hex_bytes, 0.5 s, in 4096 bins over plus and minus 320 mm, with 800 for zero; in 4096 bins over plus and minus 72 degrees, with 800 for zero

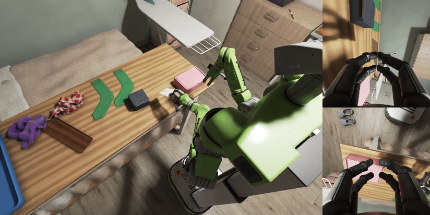R 356 837 740, -9 98 15, -62 6 -78, 12, tips 18 -14 147, 18 14 147, -18 14 147, -18 -14 146. L 124 883 656, -60 34 72, -22 -94 26, 0, tips 18 8 145, 18 -3 145, -18 -5 145, -18 7 146. Base. Camera 1057, 5 85 53, 100 -5 0

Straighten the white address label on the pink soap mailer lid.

8017F88027FD7FF801E6B8008008008008008008008008008008008007F9800801800800800FFF80080080080080080080080080080080080089F47B84A
